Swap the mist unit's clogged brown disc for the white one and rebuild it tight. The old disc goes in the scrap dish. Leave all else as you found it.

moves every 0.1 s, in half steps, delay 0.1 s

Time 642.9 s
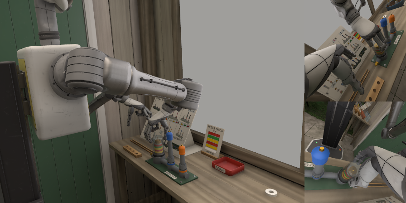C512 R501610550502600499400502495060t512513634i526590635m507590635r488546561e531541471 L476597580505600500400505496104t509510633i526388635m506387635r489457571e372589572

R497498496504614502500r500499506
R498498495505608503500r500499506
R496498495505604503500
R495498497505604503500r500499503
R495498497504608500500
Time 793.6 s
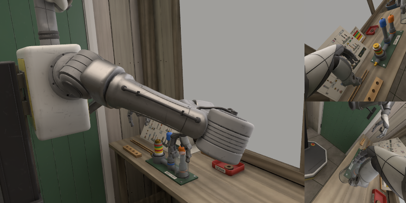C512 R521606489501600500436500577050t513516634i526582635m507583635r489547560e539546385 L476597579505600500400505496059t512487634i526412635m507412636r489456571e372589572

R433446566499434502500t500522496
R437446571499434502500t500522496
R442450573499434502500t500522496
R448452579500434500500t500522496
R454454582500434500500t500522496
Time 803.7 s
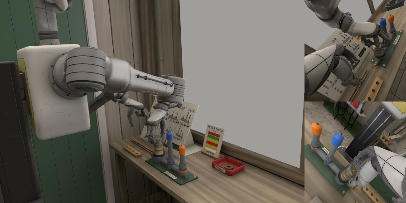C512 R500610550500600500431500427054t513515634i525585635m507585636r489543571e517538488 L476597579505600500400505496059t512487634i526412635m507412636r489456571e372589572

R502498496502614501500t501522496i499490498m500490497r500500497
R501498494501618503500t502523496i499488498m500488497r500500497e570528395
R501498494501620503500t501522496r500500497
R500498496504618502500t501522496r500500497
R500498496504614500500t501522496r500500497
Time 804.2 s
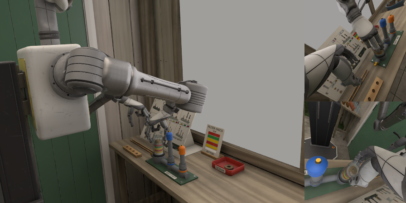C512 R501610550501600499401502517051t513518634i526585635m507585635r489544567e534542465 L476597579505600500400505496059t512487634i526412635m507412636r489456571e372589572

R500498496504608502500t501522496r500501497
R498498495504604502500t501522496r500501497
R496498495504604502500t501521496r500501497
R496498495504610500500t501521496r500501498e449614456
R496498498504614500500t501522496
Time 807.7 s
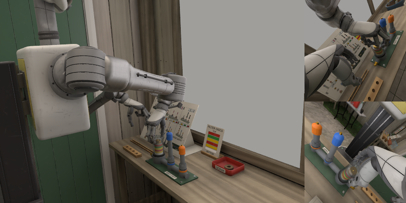C512 R500610550499600501432500426054t513515634i526585635m507585635r489543571e518536488 L476597579505600500400505496059t512487634i526412635m507412636r489456571e372589572

R499500497501588498500t501519497i499492499m500492498r500500497
R500500496501612498500t501522496i499490498m500490497r500500497
R500498496502618501500t501522496i499488498m500488497r500500497e573520398
R500498496504620502500t501522496m500489498r500500497
R500498496504620502500t501522496r500500497e561510392
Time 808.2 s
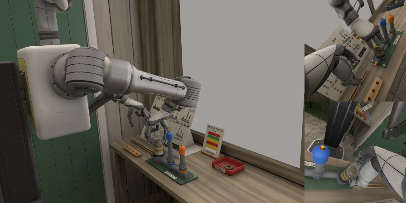C512 R501610550502600499400502492050t513518634i526585635m507584635r489543568e531539472 L476597579505600500400505496059t512487634i526412635m507412636r489456571e372589572

R502498496504612502500t501522496r500500497
R500500496504602502500t501522496r500501497e527526417
R497500496504600502500t501522496r500501497e502570421
R497498496504602502500t501521496
R497498496504604500500t501522496r500501498e457614449
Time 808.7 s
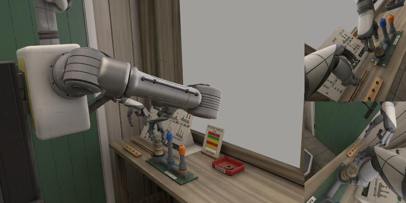C512 R501610550501600498440502580050t513518634i526584635m507584635r489544563e540546449 L476597579505600500400505496059t512487634i526412635m507412636r489456571e372589572

R496500498503610499500t501522496
R498498499503618499500t501522496r500501499
R498498499504620497500t501522496r499502499
R498498499502620496500t501522496e410572554
R498498499501620498500t502522496e411548572
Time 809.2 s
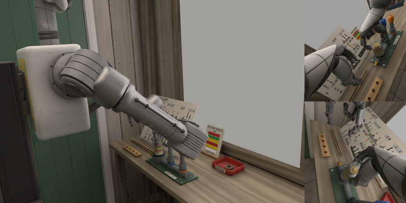C512 R500610550499600500537501593050t513517634i526584635m507584635r489546561e523575444 L476597579505600500400505496059t512487634i526412635m507412636r489456571e372589572

R500498500501604498500t501515498i499493500m500493499
R498498499499560497500t500504500i500499500m500499500r500499500
R499498497t500501500i500501500m500501500
R499498497499504497500t500500499i500501500m500501500
Rt500500499i500501500m500501500
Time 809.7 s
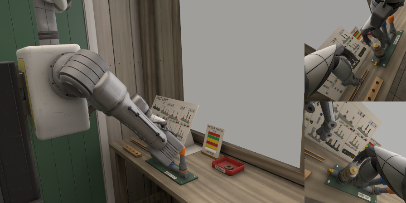C512 R500610550499600500588501547053t513516634i526585635m507585636r488546560e507583457 L476597579505600500400505496059t512487634i526412635m507412636r489456571e372589572

Ri500502500m500502500
Rt500497501i500504500m500504500
hold
Ri500502500
Rt500499500r501498505e493504501
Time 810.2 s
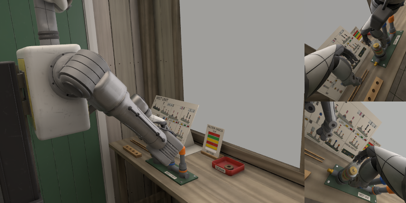C512 R500610550500600500589500546060t512513634i526589635m507589635r488546560e506583457 L476597579505600500400505496059t512487634i526412635m507412636r489456571e372589572

Ri499500500r501497507e461526497
Rt500501500r501497507e428546498
R499498497r500499506e411550500
Rr500500504e405544503
Rr500501503e401536506
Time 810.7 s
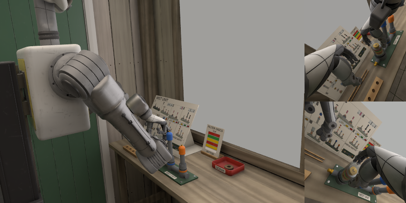C512 R500610550499600500589501546060t512512634i526589635m507589635r490543568e494591457 L476597579505600500400505496059t512487634i526412635m507412636r489456571e372589572

Re422524506
hold
hold
hold
R501498498501452498500e592484461
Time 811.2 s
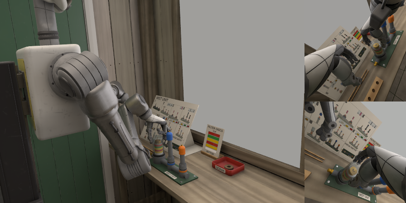C512 R500610550500600500589500546060t512513634i526589635m507589635r490544571e479596458 L476597579505600500400505496059t512487634i526412635m507412636r489456571e372589572

R500498500501404498500e661466430
R503500495499384502500e675442424
R501498494500382504500
R498496495500380504500e624418455
R497494496501380503500
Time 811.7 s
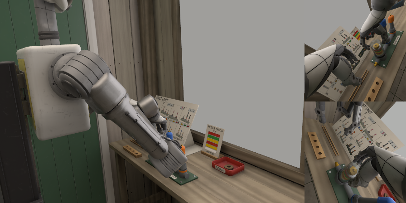C512 R501611550502600499531501595060t512513634i525589635m507589635r490544571e511586444 L476597579505600500400505496059t512487634i526412635m507412636r489456571e372589572

R499494497501382503500
R502496496502382505500e578392533
R504494497499384506500
R501492498500384504500e517422582
R498492499500382504500e487442600
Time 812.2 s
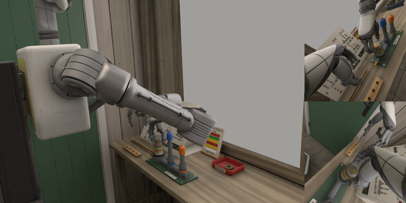C512 R501611550502600499430502571060t512513634i525589635m507589635r490544571e534559448 L476597579505600500400505496059t512487634i526412635m507412636r489456571e372589572

R496494498498380504500
R496492498499380502500
R496494498497382501500
R496496498497382501500e429444619
R496496498496388498500t500501500i500498500m500498500e431432606
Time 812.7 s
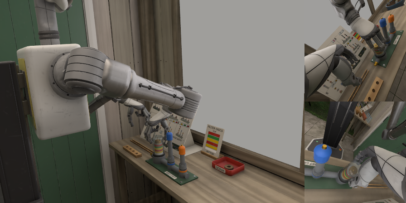C512 R501611550500600501404501471060t512513634i525589635m507589635r490544571e525546475 L476597579505600500400505496059t512487634i526412635m507412636r489456571e372589572

R499494497496428498500t501504500i500495500m500495500
Rm500495500
Rt501504500i500495500m500495500
R502498496501508498500t500499500i500501500m500496500
R500498496501548498500t500507499i500497500m500496499r500500499e528504474
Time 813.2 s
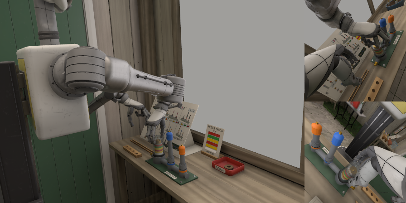C512 R500610550500600500432500426054t513515634i526586636m507585636r490544571e517537488 L476597579505600500400505496059t512487634i526412635m507412636r489456571e372589572

R499498497500592500500t501516498i499492499m500493498r500500497
R502498496502614501500t502522496i499489499m499489497
R502498496502620501500t501521496r500500497e573524394
R500498496502620501500t501522496i499488498m499487497r500500497
R500498496504618502500t501521496i499487498r500500497
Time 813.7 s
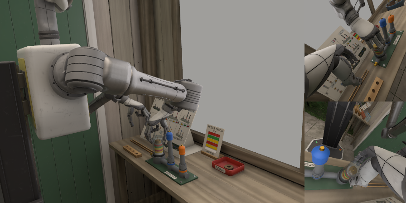C512 R501611550502600499400502495050t513518634i526585636m507584635r490544568e531541471 L476597579505600500400505496059t512487634i526412635m507412636r489456571e372589572

R500498496504614502500t501521496r500500497
R500498496504608502500t501521496r500501497
R499498497504604502500t501522496m500488497r500501497
R497498496504604500500t501521496r500501497
R497498496504610500500t501522495e450614457
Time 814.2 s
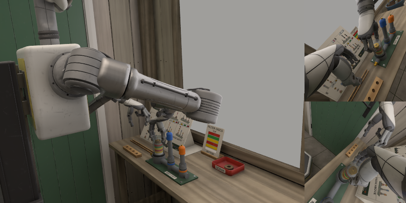C512 R501611550501600498443502582050t513518634i526584635m507584635r490545563e540548448 L476597579505600500400505496059t512487634i526412635m507412636r489456571e371589572

R496498498504616500500t501522495r499501498
R496498498503618499500t501522496
R498496499501618498500t501522496r500502499
R498496499501620498500t501522496
R498498499502620496500t501522496i499489498e394554575
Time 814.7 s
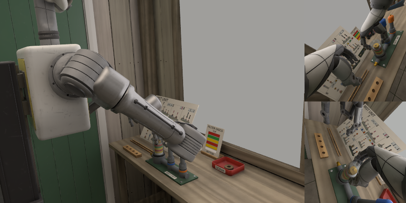C512 R501611550499600499543501590050t513517634i526584635m507583635r489546560e521576445 L476597579505600500400505496059t512487634i526412635m507412636r489456571e372589572

R498496499500594496500t500512499i499495500m500495499
R498496499499546497500t500501500i500501500m500501500r499499500
R498496499499512497500t500501500
Rt500500499i500501500m500501500
R498498499501476498500i500501500m500501500
